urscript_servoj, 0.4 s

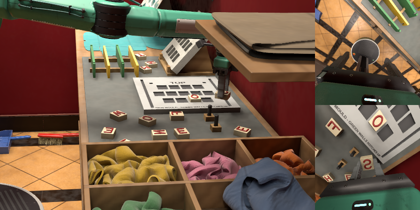R joints 84 50 -90 44 -90 84 -133, 710 -601 92, 0 -1 -100, 80 60 0, 35. L joints 103 33 -79 132 109 -95 111, 359 83 284, 0 0 -100, 17 -99 0, 110. Torso joints 612. Base. Camera -251 -1805 636, 48 80 -37, 87 -50 4
servoj([1.4618, 0.8676, -1.5678, 0.7717, -1.5705, 1.4605, -2.3132]) # right
rq_move(174) # right
servoj([1.7895, 0.5691, -1.3860, 2.3039, 1.9110, -1.6648, 1.9357]) # left
rq_move(0) # left
set_torso([0.612])
set_base([0.000, 0.000, 0.0000])

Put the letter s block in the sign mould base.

servoj([1.4745, 0.7714, -1.5659, 0.8198, -1.5822, 1.4750, -1.6351]) # right
rq_move(196) # right
servoj([1.7902, 0.5682, -1.3857, 2.3039, 1.9115, -1.6648, 1.9365]) # left
set_base([0.000, 0.000, -0.0002])
